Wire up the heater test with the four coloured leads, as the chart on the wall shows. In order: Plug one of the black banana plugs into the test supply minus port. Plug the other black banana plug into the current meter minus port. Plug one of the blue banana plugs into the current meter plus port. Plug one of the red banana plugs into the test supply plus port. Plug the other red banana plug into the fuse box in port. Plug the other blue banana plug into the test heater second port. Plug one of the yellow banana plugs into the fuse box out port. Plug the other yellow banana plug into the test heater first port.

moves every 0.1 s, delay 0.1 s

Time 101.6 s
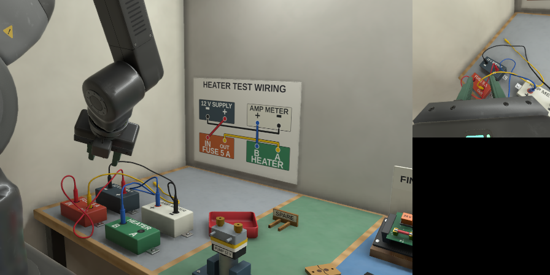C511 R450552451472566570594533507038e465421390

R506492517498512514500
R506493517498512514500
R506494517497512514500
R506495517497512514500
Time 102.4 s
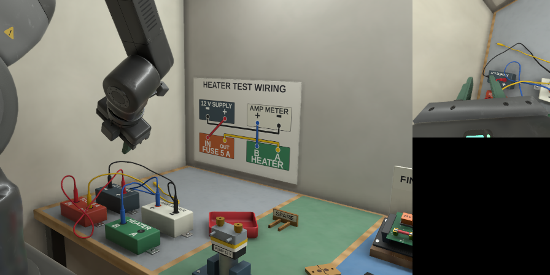C511 R455547466472560575569567472038e465422392

R506498517496511514500
R506499517496511514500
R506499517497511515500
R506499517497511515500
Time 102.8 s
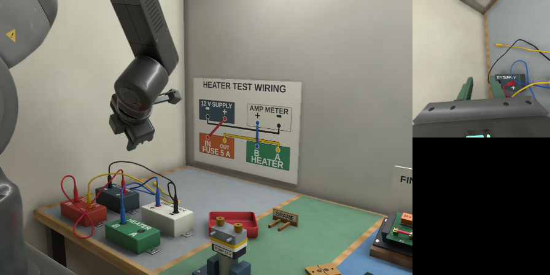C511 R458547474471559575547578458038e466425395

R507499517496511515500
R506500517496511515500
R506500516496511515500
R506501516496511514500
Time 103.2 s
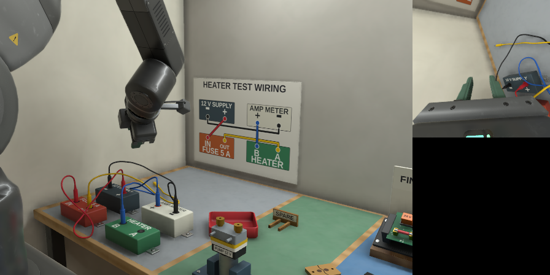C511 R460547482470556577521583447038e467428398

R506503516495510514500
R505504515495510515500
R505505515495511515500
R506507514495511515500
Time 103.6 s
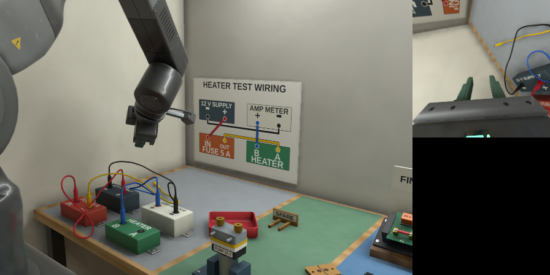C511 R463548489469556577494580440038e468432402

R505508513495510515500
R505509512494510515500
R504510512494510514500
R504512511494510514500
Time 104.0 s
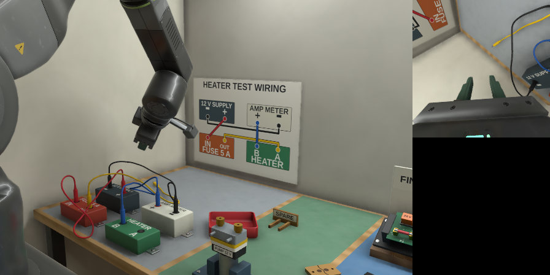C511 R465552495469555577467570437038e470436407

R503513509494510514500
R503513508493510514500
R503514507493510514500
R503514507493510515500
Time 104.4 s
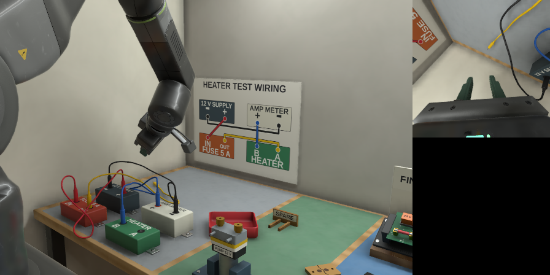C511 R466558500469557576444554437038e471442411

R502514506493510514500
R502514505493510514500
R502515505493510514500
R502515505493510514500
